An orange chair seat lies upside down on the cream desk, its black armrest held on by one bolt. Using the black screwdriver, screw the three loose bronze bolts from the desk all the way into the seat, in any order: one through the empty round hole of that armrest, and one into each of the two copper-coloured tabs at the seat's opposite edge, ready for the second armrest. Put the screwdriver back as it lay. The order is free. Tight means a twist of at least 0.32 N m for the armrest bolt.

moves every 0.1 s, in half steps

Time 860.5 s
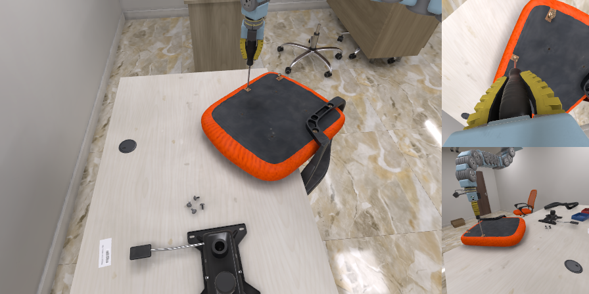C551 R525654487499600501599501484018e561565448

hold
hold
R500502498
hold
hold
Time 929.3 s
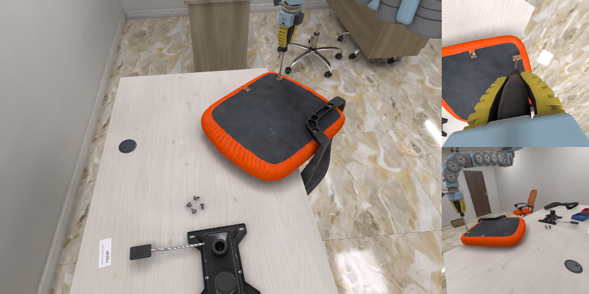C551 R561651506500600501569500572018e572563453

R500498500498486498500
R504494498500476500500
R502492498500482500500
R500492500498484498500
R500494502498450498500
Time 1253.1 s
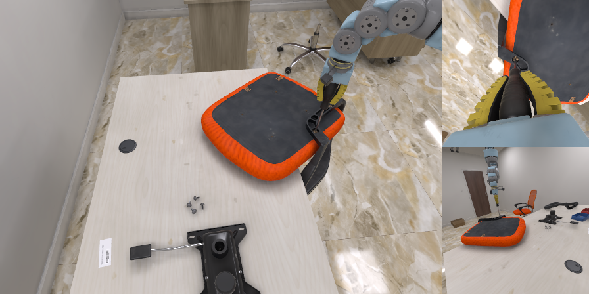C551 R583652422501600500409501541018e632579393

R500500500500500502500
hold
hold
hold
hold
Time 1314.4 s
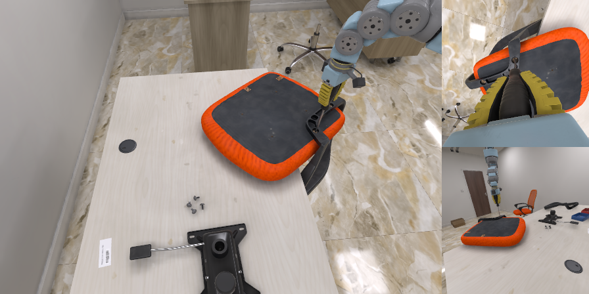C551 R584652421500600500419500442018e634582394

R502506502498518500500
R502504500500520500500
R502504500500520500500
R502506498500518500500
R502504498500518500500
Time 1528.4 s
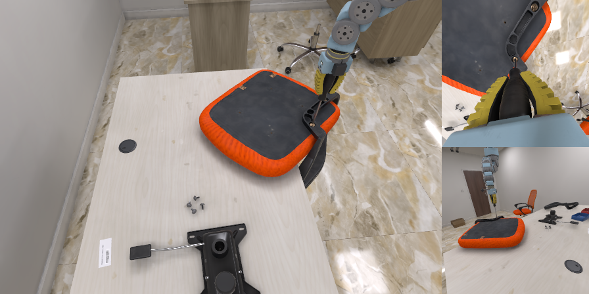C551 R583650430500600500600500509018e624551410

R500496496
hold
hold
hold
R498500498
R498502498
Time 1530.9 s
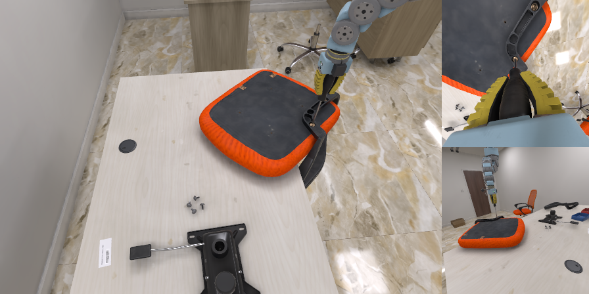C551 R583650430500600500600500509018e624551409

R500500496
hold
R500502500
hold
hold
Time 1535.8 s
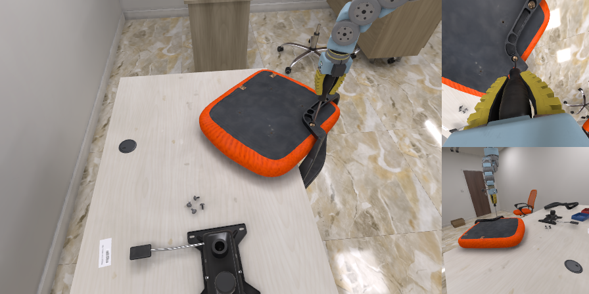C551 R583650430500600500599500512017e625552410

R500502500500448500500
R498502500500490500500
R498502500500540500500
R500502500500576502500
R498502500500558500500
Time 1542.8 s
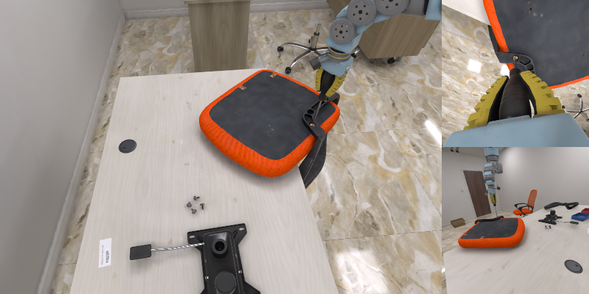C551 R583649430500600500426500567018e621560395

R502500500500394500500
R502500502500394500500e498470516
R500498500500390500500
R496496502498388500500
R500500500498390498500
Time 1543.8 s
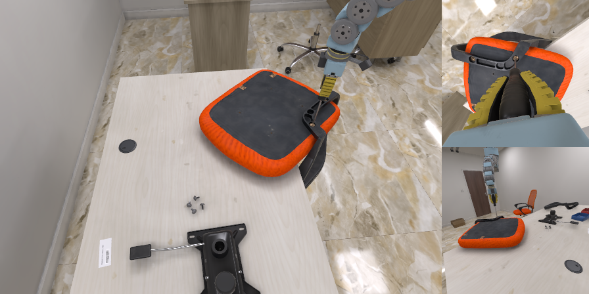C551 R582649429500600501481501402018e619548404

R500500500498390498500
R502500502498390500500
R500502502498388500500
R500502500498388500500
R502502498500390502500
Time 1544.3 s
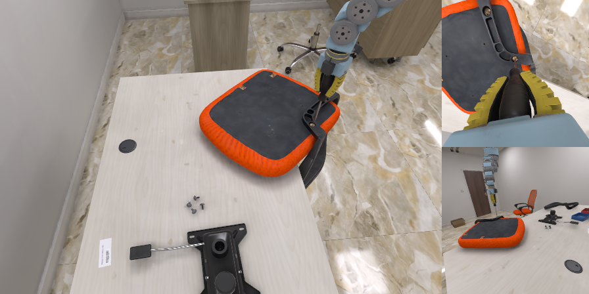C551 R583650429501600500578499437018e621549408

R500500500500390502500
R500500502498390500500
R498500502498424500500
R498498500500470500500
R498498498
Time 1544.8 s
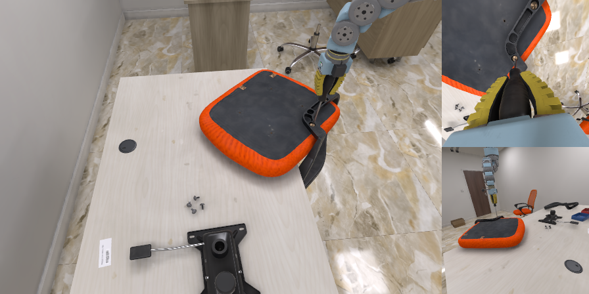C551 R582650429500600500600500509018e624552409

hold
hold
R498500500500504500500
R498500500500510500500
R502502500500486502500
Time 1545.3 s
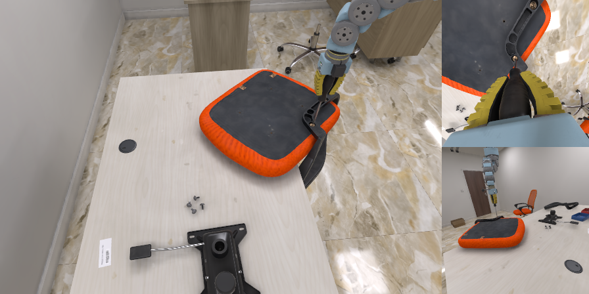C551 R582650429501600500600499507018e624552409

R500502500500450500500
R502502500500452500500
hold
R498502504498526500500
R498502504498572500500
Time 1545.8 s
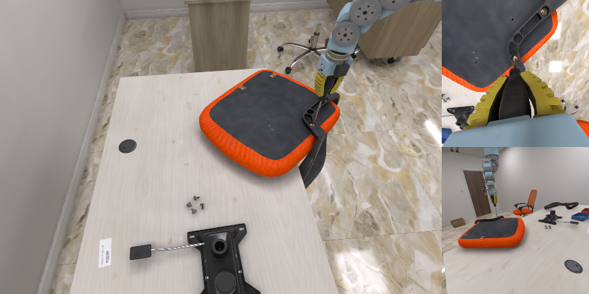C551 R583650429500600500596500529018e626553410

R498502502500566500500
R502502498502530500500
R502502496502494500500
R504502500500470500500
R504502500500472500500
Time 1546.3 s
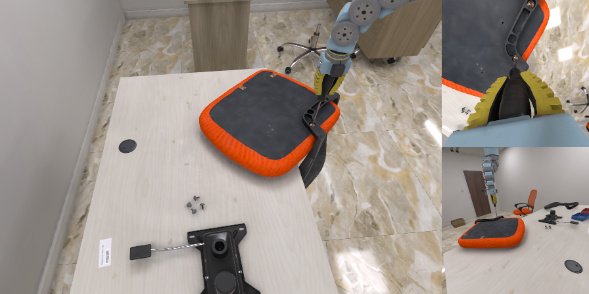C551 R582650430499600500600501504018e625552410

R502502498
R500502498500498498500
hold
hold
R502502498500480500500
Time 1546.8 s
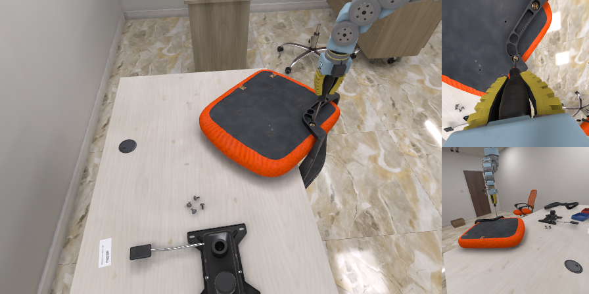C551 R582650430500600501600500509018e625552409

R502500498500456500500e505506506
R500502502498492500500
R496502502500554500500
R500502500500530500500
R502502498500456500500
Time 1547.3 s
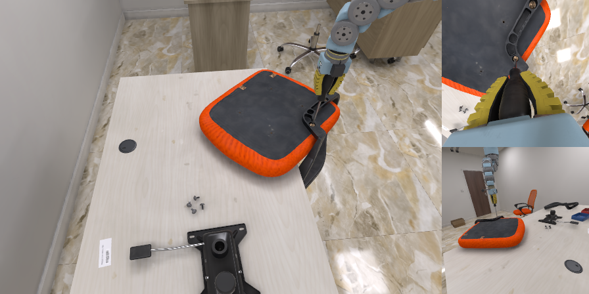C551 R582650430500600500600500506018e625553410

R502502500500440500500
hold
R498502496500524500500
R498502498500572500500e481480496
R500502498500566500500
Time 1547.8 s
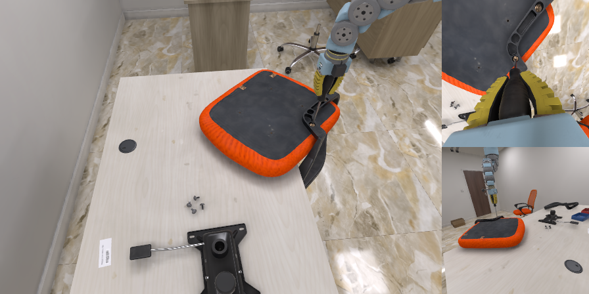C551 R582650430500600500600500506018e624552409

R504502496500528500500
R504502498500494500500
R502502500498472498500
R500502500498474498500
R500502500500488500500
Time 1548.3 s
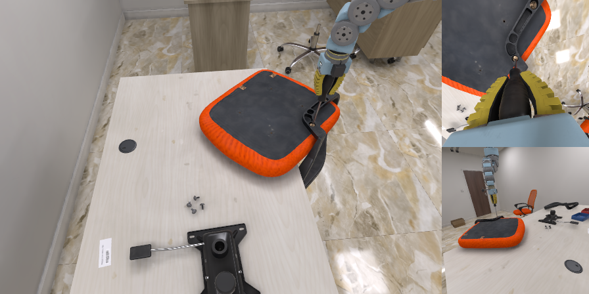C551 R582650429500600500600500508018e624552409

hold
R500500500
hold
R500500500
R500502500
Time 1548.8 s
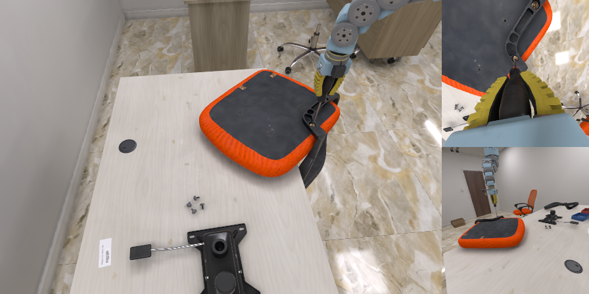C551 R582651429500600500600500509018e624553409

R500502500500534500500
R498502502500582500500
R500502500500608500500
R500502502500614500500
R500500502500614500500
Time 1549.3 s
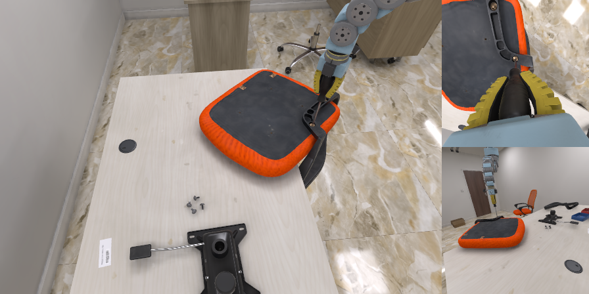C551 R582651430500600499572499431018e622551408

R500502502500612500500
R500502498502590500500
R500502498502560500500
R500502502500542500500
R500502502500538500500
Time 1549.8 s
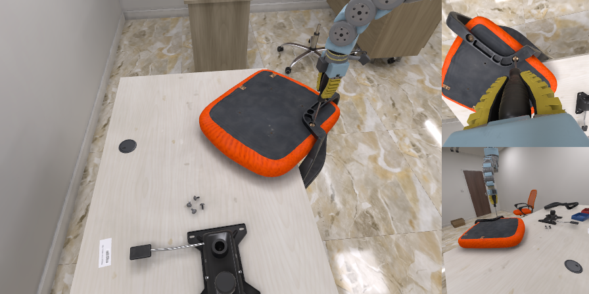C551 R582651430500600499513499401018e620550406

R500502500500538500500
R500502498502538500500
R500502500500560500500
R500502500500592500500
R504500502500586502500
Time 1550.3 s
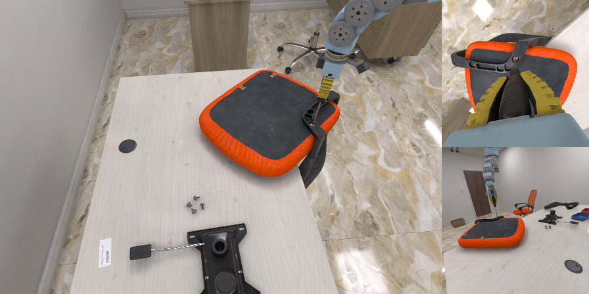C551 R582651430500600499454500411018e619552404

R502500500502558502500
R500500500502542500500
R498502498502538498500
R500502502500538500500
R500502502500540500500
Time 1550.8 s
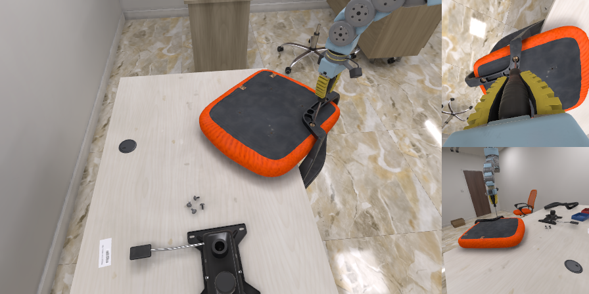C551 R583651430500600499422500437018e619553402

R500502500500562500500
R500502498502590500500
R500502498502584500500
R500502500502558500500
R502502502500542502500
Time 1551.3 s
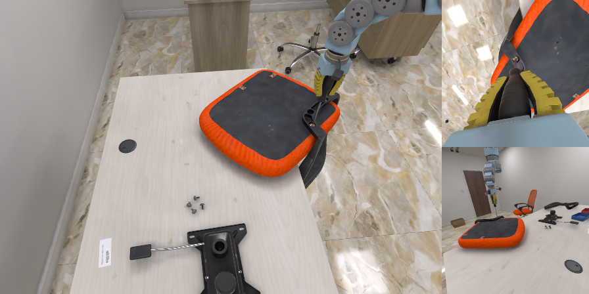C551 R583651430500600500400500498018e620557398

R502502502500536502500
R500502500502534500500
R498502500502536498500
R500502502500550500500
R502502502500578502500
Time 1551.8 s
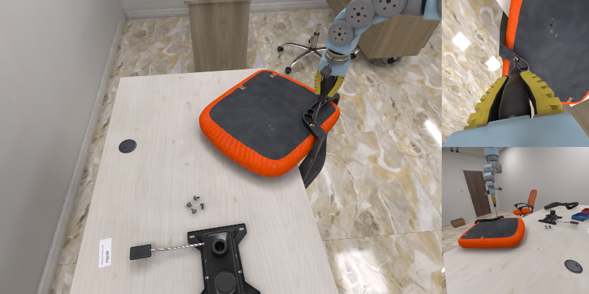C551 R583651430500600499408500540018e621560396

R500502498502588500500
R500500500500478500500
hold
hold
hold
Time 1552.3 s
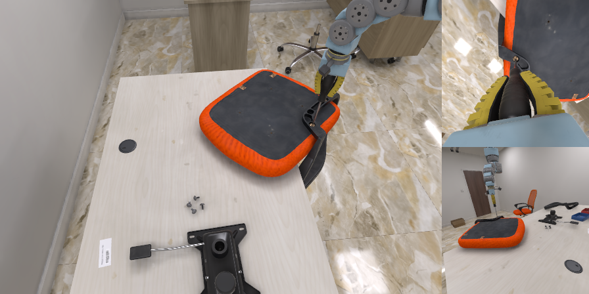C551 R583651430499600499408500540018e621560396

hold
R500500502
R498500500502506498500
R498502498502544498500
R500502498502582500500
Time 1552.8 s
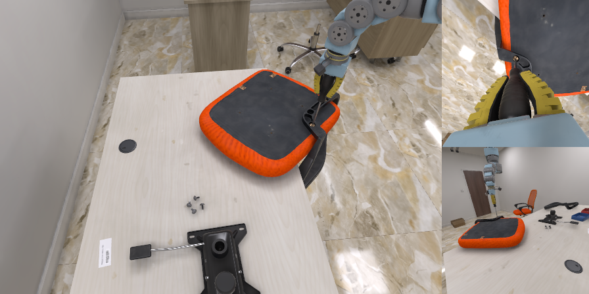C551 R583651430501600500420501561018e621562396

R498502498502598500500
R498502498502602500500
R502502500500604502500
R500502500500596502500
R498500498502558500500
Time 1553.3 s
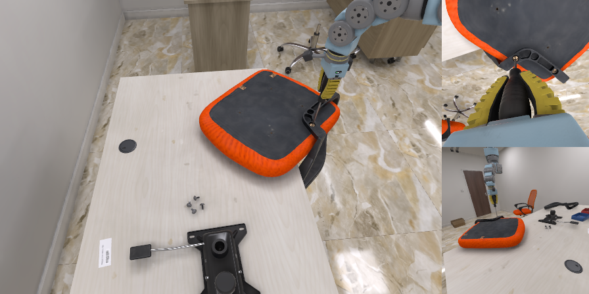C551 R582651429501600500499500600018e621563395

hold
R498500500500504500500
hold
R500502502
R502500500500496502500
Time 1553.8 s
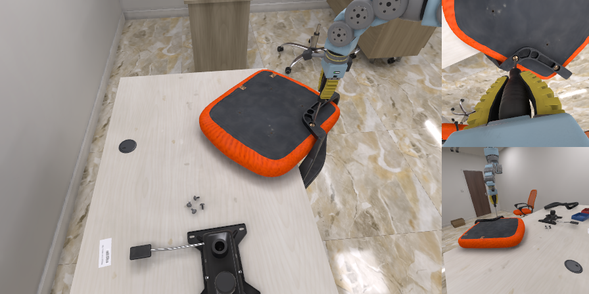C551 R582651429501600500503500600018e621563395

R502496500500486502500
R500492500500478500500
R496492500500484498500
R500494502500486500500
R500496502500454500500
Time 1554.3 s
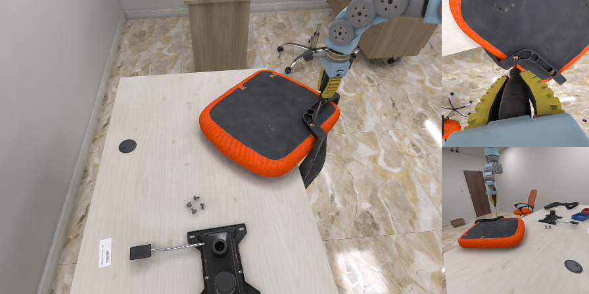C551 R583650429500600500483500599018e621562394

R498496500500416500500
R498498498500398500500
R500500498500394500500
R502500500500394500500
R500500502498396498500
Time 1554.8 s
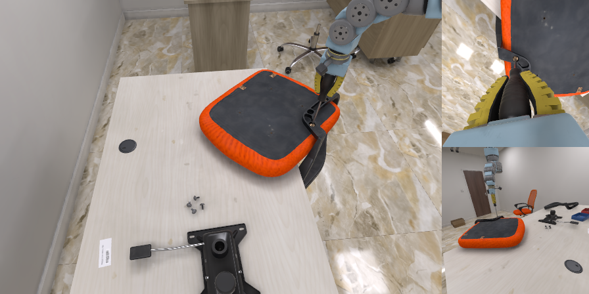C551 R582650429500600500409500541018e620559395

R498498502498394498500
R500500498500390500500
R500498498500390500500
R498496502498390500500
R502500502498390500500
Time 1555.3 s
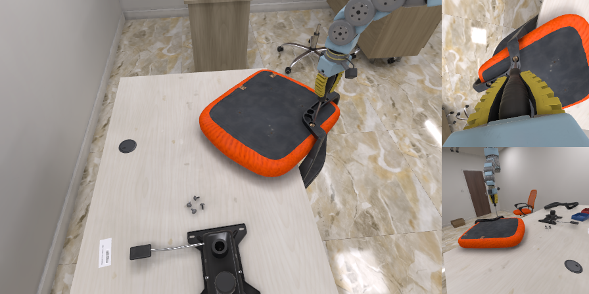C551 R582650429501600500420501441018e619553400

R502498502498390502500
R500496500498390500500
R500498502498388500500
R498500500498388500500
R500500498500390500500
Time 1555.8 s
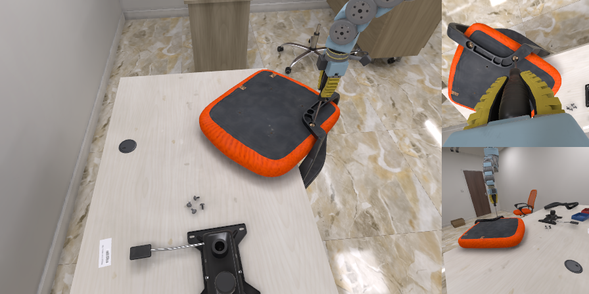C551 R582650429500600500503500400018e619549405

R500500498500390500500
R500500502498390500500
R500500502498390500500
R500502500498390500500
R498502500498388500500
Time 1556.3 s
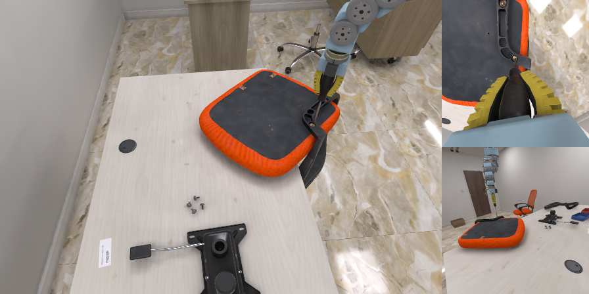C551 R582650429501600500593499465018e622550408

R500500502498390502500
R502500498500424502500
R500498500500470502500
hold
hold
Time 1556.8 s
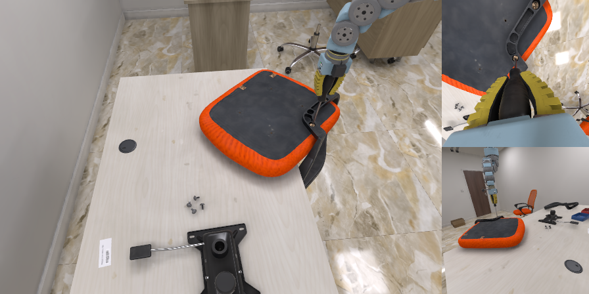C551 R582650429500600500600500509018e625552409

R500500500500506500500
hold
R500502502500476500500
R502504502500446500500
R500504500500460500500
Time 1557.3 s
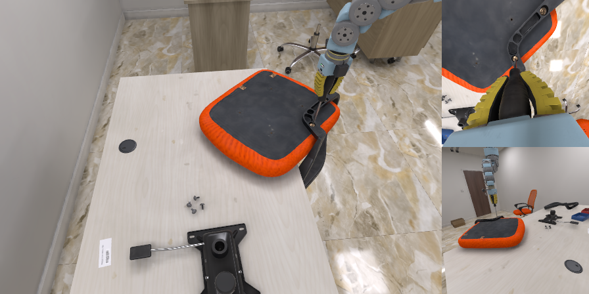C551 R583651429500600500596500527018e626554410

R498504498500494500500
R498504500500542500500
R500504500500576500500
R502504500500556500500
R502504500500518500500
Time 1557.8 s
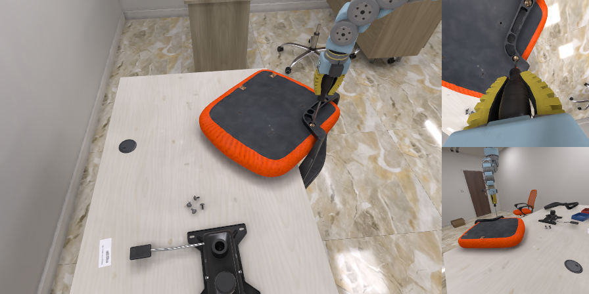C551 R582651430500600500600500494018e624553410

R504504500500486500500
R504504498502470500500
R500504496502478498500
R500504498500492498500
hold
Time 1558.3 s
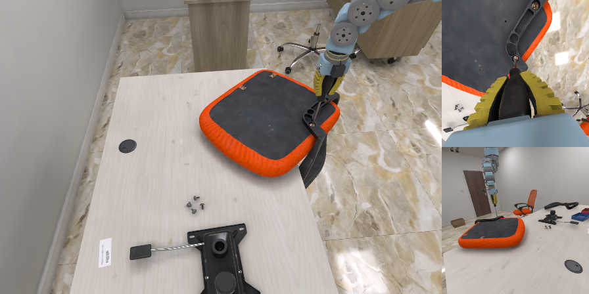C551 R582651429501600501600499509018e625553409

hold
R502502498500472500500
R502502498500458500500
R500502502498510500500
R500502502498556500500
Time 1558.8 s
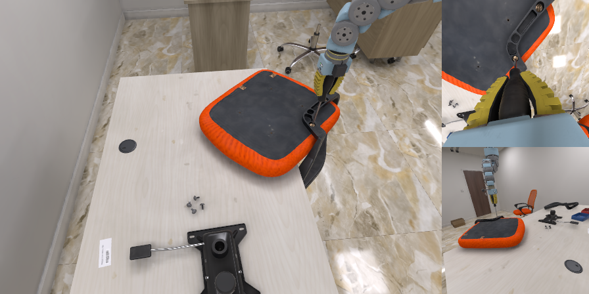C551 R582651430500600499599500511018e626554410

R500502498500508500500
R500504496502444500500
R500504498500448500500
R500504498500486500500
R500504498500540500500
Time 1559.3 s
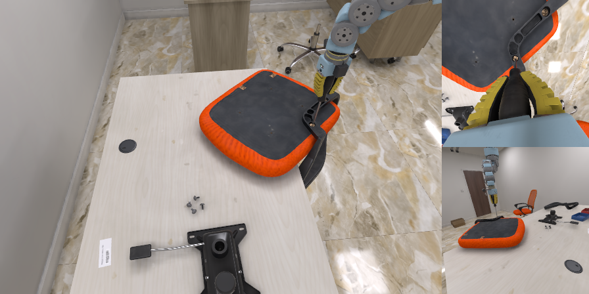C551 R582651429501600500595499530018e626555410

R500504500500576500500
R500504498500556500500
R500500498500516500500
R500496500500484500500
R500498500500468500500
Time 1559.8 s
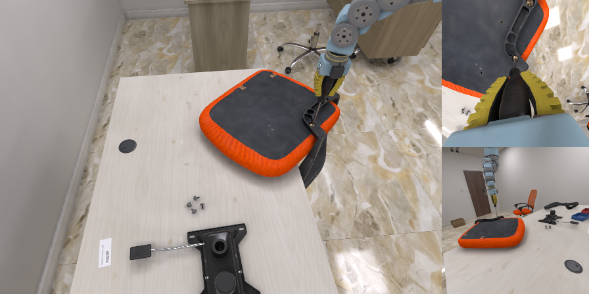C551 R582651429500600500600500503018e625553409

R500498502498478500500
hold
hold
hold
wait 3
R500500498
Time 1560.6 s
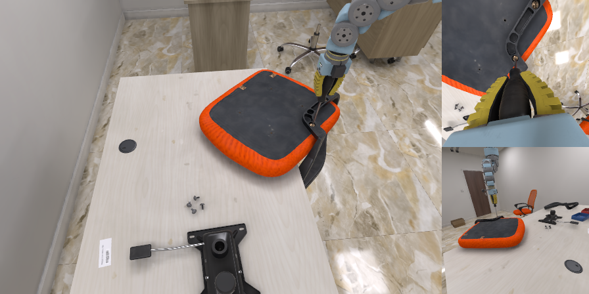C551 R582651429500600500600500509018e625554410

hold
hold
hold
R500500500
R500502498500508500500
R498504498500548500500
